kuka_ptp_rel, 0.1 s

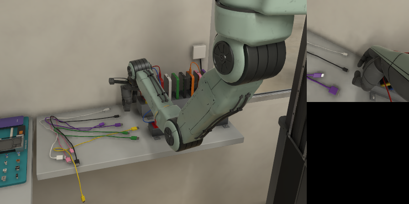R joints 66 31 80 -4 -73 17, 376 -638 886, 12 2 -99, 15 -99 0, 6, tips 22 38 128, 24 74 131, 8 52 89, -14 49 80. Torso joints 645. Camera 285 672 1612, -2 -88 -47, -100 2 -1

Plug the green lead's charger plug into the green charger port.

PTP_REL {A1 -0.18, A2 0.08, A3 -0.32, A4 -0.12, A5 0.22, A6 0.19}
GRIP(6.4)
